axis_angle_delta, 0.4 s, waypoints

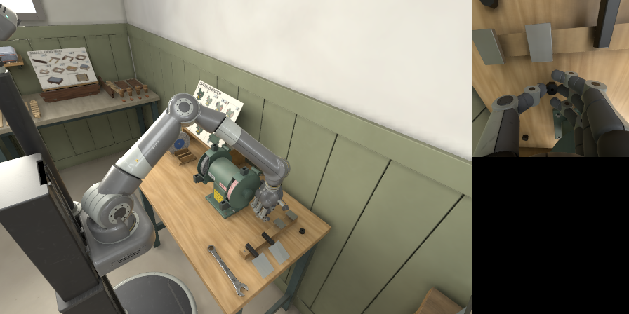R 621 -178 59, 6 10 -99, -99 11 -5, 19, tips 0 -19 175, 30 10 176, 0 24 179, -30 11 176. Base. Camera 34 -645 882, 52 62 -58, 79 -61 5

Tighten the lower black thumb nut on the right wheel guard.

position: 0.1 0.3 2.8; rotation: 0.35 -0.43 0.83 25.8; gripper: 0.4; thumb: 0.0 0.7 -0.3; index: 0.0 0.0 0.0; middle: 0.0 -1.1 -0.3; ring: 0.0 0.0 0.0
base: 0.0 0.0 0.0
